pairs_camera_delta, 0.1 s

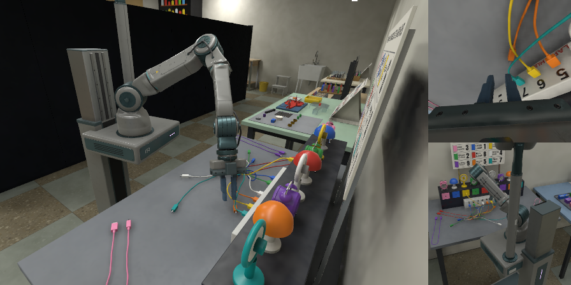R 49 175 714, 5 100 2, 98 -5 21, 20. Camera 526, 4 -91 -42

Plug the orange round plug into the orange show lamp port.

position x=-3 y=+3 z=+5 rotation rx=+0.6 ry=+2.9 rz=+2.1
